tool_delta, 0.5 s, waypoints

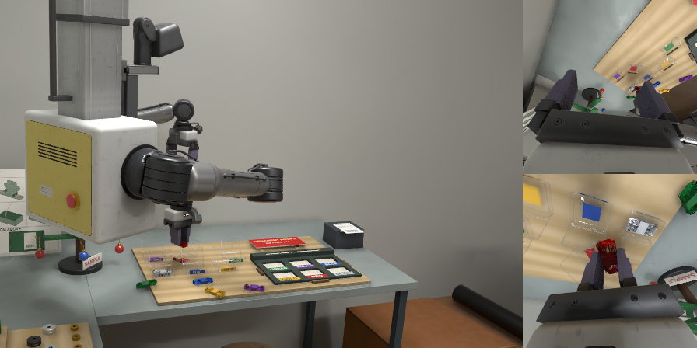R -220 619 1755, 0 100 -1, -67 -1 -74, 24. L -256 408 2017, 0 100 0, 79 0 -62, 94. Base. Camera 1493, 1 22 98, 100 -7 0

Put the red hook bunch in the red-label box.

R454441511501499485497 L500500500 B500500500
